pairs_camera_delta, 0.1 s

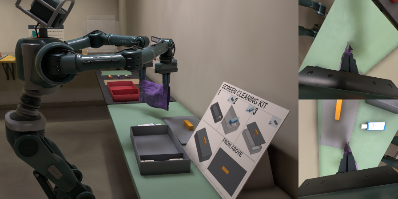R 84 -64 1751, 0 97 24, -80 14 -58, 2. L -38 -105 1913, -1 97 24, 81 -14 57, 2. Base. Camera 532, 0 -97 -23

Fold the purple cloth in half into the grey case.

R: position x=+8 y=+2 z=-7 rotation rx=-0.1 ry=-1.8 rz=-0.8 grip=+3 | L: position x=+0 y=+3 z=-10 rotation rx=-0.2 ry=-1.8 rz=-0.9 grip=-2 | base forward=+0 left=+0 turn_left=+0.0
